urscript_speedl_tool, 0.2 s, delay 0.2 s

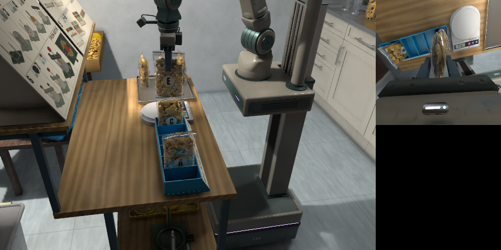R -60 446 1051, -1 100 1, 0 -1 100, 35. Base. Camera 747, 1 55 84, 100 -1 0

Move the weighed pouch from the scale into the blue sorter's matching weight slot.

speedl(in_tool([-0.006, -0.035, 0.188, 0.03, 0.00, -0.14]), a=5)
rq_move(180)
set_base([0.000, 0.000, 0.00])
